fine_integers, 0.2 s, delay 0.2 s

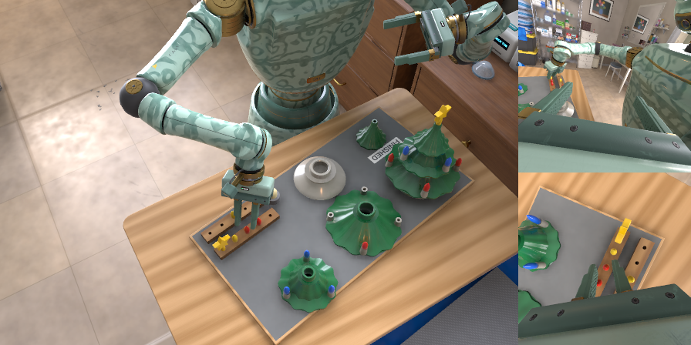R 565 -370 72, 35 -25 -90, -58 -81 0, 27. L 383 82 308, -29 -94 -16, -96 29 3, 110. Base. Camera 1138 -502 1115, -54 17 -82, 36 93 -5
56502,-37033,7220,28003,-9005,6278,2693,38324,8206,30833,11016,-14461,9021,11000,0,0,0

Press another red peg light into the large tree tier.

56625,-36966,4802,28007,-8998,6278,2693,38314,8197,30832,11014,-14464,9025,11000,0,-2,-1
